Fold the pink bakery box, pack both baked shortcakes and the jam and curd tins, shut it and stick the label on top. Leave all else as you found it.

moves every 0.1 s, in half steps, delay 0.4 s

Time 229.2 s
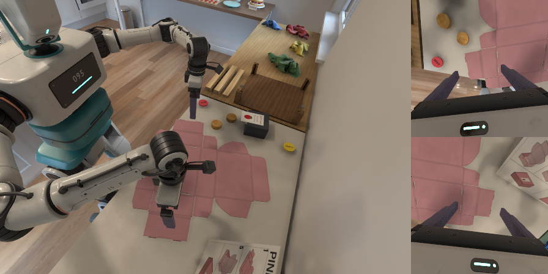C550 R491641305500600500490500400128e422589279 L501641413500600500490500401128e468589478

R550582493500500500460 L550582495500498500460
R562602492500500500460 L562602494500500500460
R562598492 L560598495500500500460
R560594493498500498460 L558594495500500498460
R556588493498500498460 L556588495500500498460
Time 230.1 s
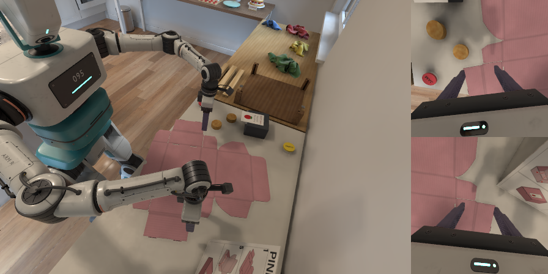C550 R507668303499600500490500401085e434602295 L517668411499600500491500400070e471603469

L502500500500500500500
hold
hold
hold
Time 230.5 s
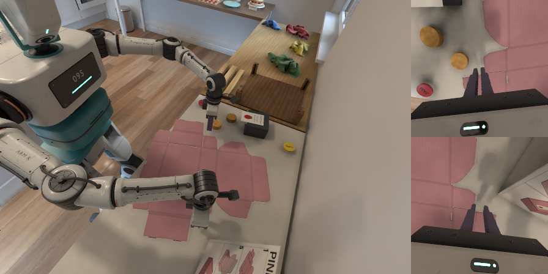C550 R510673303499600500491500400002e435603297 L520673411500600500491500400000e471604468

hold
R502528500e502506504 L500526500e498504498
R502552500 L500552500
R500550500 L500550498
R500532502 L500532496
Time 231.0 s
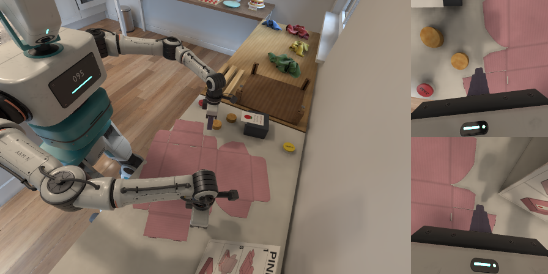C550 R510673303500600500491500400000e435603296 L520673411500600500491500400000e471604468

R501514508 L499514492
R501504512 L499504488
R501502510 L499500486
R501502508500500500500 L499498486
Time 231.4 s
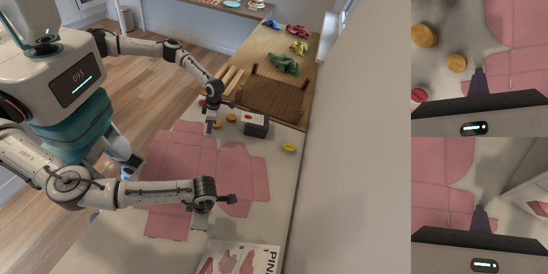C550 R510682303500600500491500400000e436607298 L520682411500600500491500400000e471607467

L499490490
L499478490
L499466488
L499458484
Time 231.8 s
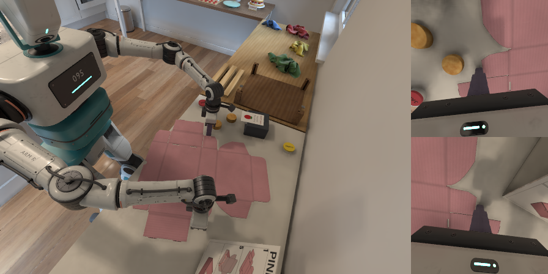C550 R510683304500600500490500400000e436607298 L520683408500600500491500400000e471608465

L497448472
L496444456
L492452438494502501500e505478465
L491468422488502501500e505482461
